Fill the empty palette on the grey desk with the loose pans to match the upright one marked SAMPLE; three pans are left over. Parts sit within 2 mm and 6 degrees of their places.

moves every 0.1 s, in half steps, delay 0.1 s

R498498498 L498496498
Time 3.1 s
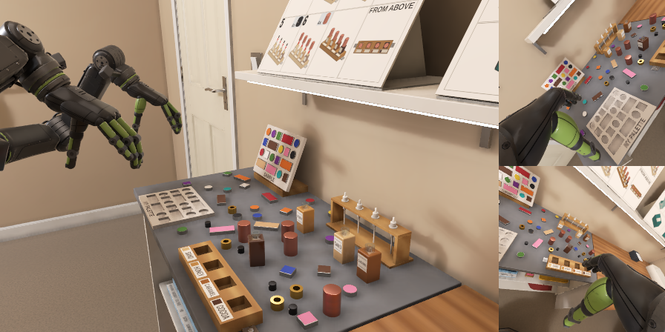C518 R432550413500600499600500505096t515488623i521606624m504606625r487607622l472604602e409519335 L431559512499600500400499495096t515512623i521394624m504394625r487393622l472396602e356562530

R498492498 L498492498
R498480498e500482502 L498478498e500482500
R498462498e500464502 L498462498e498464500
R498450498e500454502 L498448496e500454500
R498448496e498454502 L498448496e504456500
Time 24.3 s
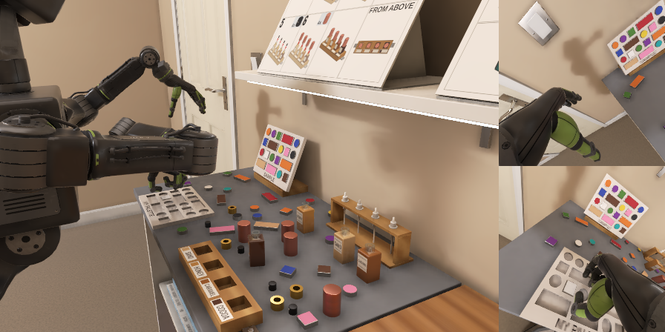C518 R435604510493599509593504537018t517524607i517570608m506543574r490539564l479539558e470556441 L441560588500600500409500458096t515512623i521394624m504394625r487393622l472396602e356551567

R568458422506520502500e556448431
R570462422506520502500e552430425
R572466422506520500500e545432417 Le498494500
R572470422506520500500e541458408
R574472420506520502500e533460402
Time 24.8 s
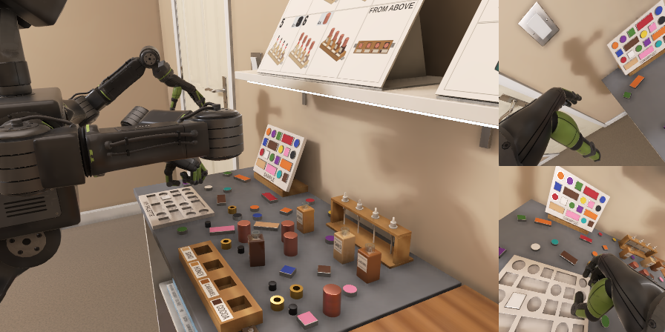C518 R454593490494598517598503519018t517524607i517570608m506543574r490540566l478539559e484541421 L441560587500600500409500458096t515512623i521394624m504394625r487393622l472396602e356552567

R572478418506520500500e525460402
R569478416506520500500e516470399
R567482414506520500500
R565486410506520500500
R563488408506520498500
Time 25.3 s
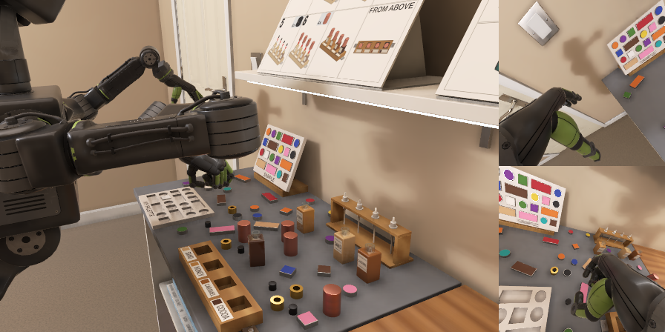C518 R473588469497597524600503501018t517524607i517570608m506543574r490540566l478539559e490533393 L441560587500600500409500458096t515512623i521394624m504394625r487393622l472396602e355551567

R563490408506520498500
R561494406506520498500
R559500407506520498500
R559508407506520498500
R559514407506522498500
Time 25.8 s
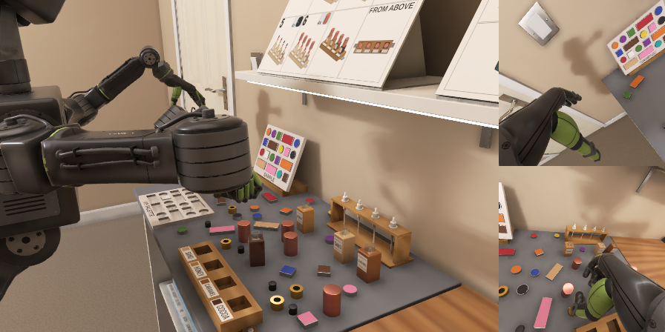C518 R490586445503595530598502483018t517524607i517570608m506543574r490540566l478539559e485535362 L441560587500600500409500458096t515512623i521394624m504394625r487393622l472396602e355551567

R557520407506522498500
R555522407506520496500
R555524407506520496500
R557526409506520496500
R546538431506520496500
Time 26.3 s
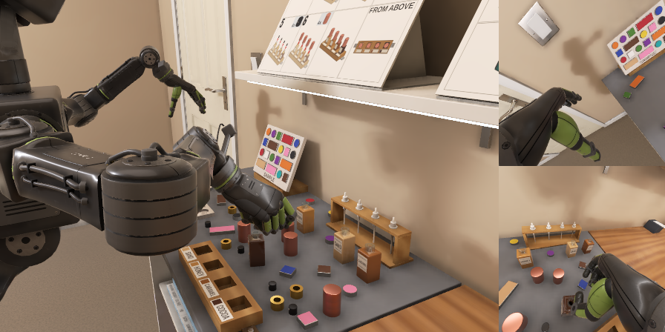C518 R506591421512593534593501464018t517524607i517570608m506543574r490540566l478539559e471540337 L441560587500600500409500458096t515512623i521394624m504394625r487393622l472396602e355551567

R526556470506518496500
R506562504504516496500
R495554518502512498500
R495538516502506498500
R496526508
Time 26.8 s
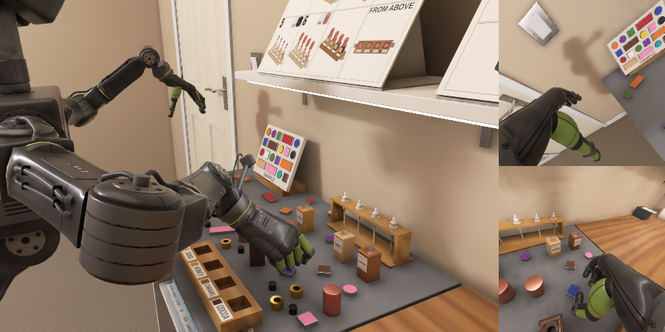C518 R513605414520591535587501451018t517524607i517570608m506543574r490540566l478539559e469545335 L441560587500600500409500458096t515512623i521394624m504394625r487393622l472396602e355551567

R498514502
hold
hold
hold
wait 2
R504510502
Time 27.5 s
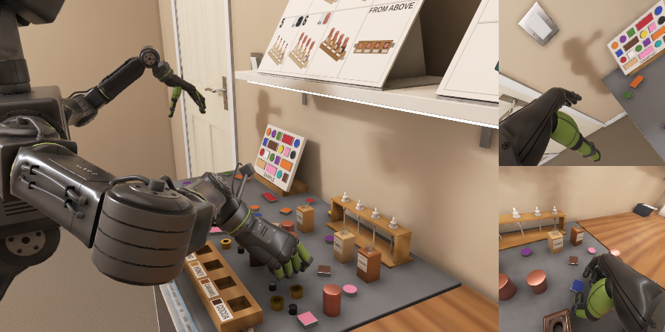C518 R512609416520591536587500450018t517524607i517570608m506543574r490540566l478539559e471547337 L441560587500600500409500458096t515512623i521394624m504394625r487393622l472396602e355551567

R508520506
R506520506500502502500
R500512502
R498504498500500500500
hold
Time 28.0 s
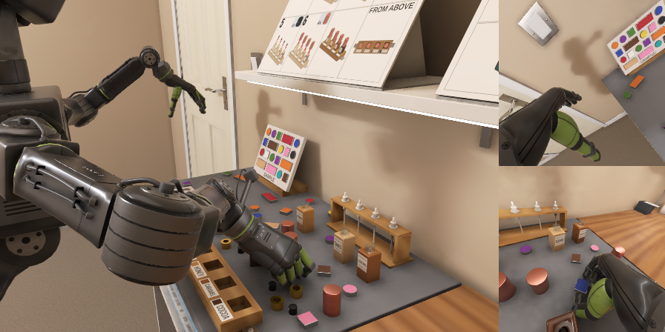C518 R513613417520591536586501449018t517524607i517570608m506543574r490540566l478539559e472549339 L441560587500600500409500458096t515512623i521394624m504394625r487393622l472396602e355551567

hold
Rt500506500i500494500
Rt500507500i500497499
Rt500503499i500497499m500500499r500500499l500500499
Rt501507500i501495500m500500501r500500501l501500500
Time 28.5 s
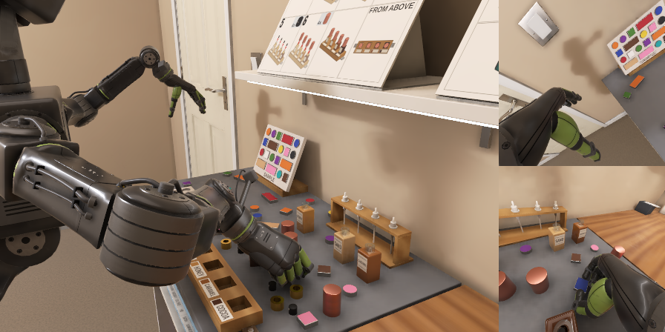C518 R513613417520591536586501450011t517529607i517567608m506543574r490540566l478539559e472549339 L441560587500600500409500458096t515512623i521394624m504394625r487393622l472396602e355551567

Rt500497500i500498500m500501500r500500501
Rt500500499i501496499m500500498r500500498l500500499
Rt500502497i501494497m500500497l500500497
R500494500i501496498m500500497r500500497
R500486500t501506498i501494498m500500497r500500497l501501497
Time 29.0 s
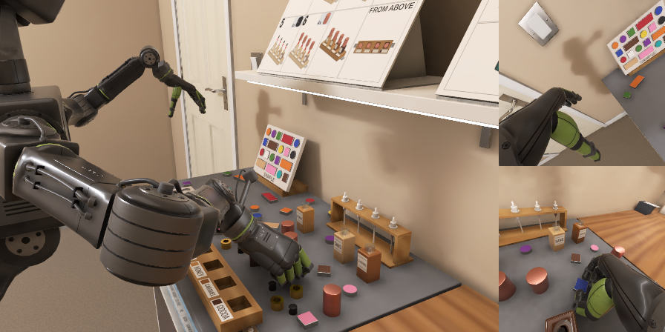C518 R513613417520591536586501450011t518528606i518565608m506543572r490540564l479539557e472549339 L441560587500600500409500458096t515512623i521394624m504394625r487393622l472396602e355551567

R500474498t500506498i501493498m500500497r500500497
R500468498m500500497r500500497l501501498
R498476498m500500497r500500497l500500498
hold
Rm500500497r500501497l500500498
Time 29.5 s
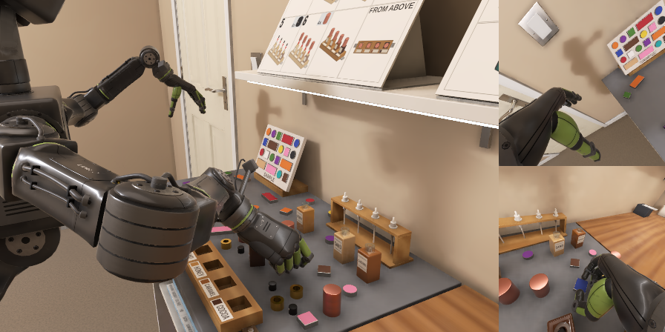C518 R513607417520591536586501450011t518528607i518565608m506544567r490540559l479540554e471547338 L441560587500600500409500458096t515512623i521394624m504394625r487393622l472396602e355551567

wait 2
Rm500501498r499501499l500501499
R504492496
R512480491
R523466487500498500500r500502499
R537454486500494502500e489476485
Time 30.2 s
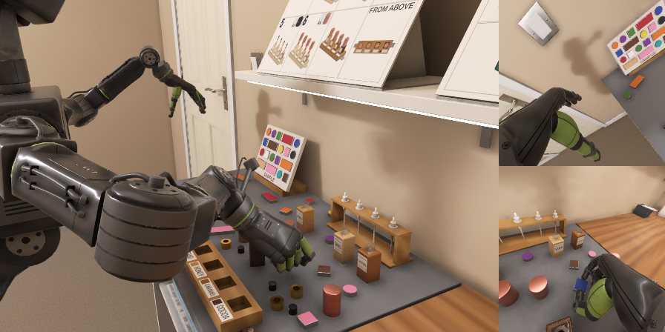C518 R515606416520591536586501450012t518528607i518565608m506545563r490541557l478541551e471546337 L441560587500600500409500458096t515512623i521394624m504394625r487393622l472396602e355551567

R533450510500488502500e502478502
R511450551500484502500e526482529
R489454585498482502500e545484556
R479458595498482502500e548486567
R473462598498482502500e546486572
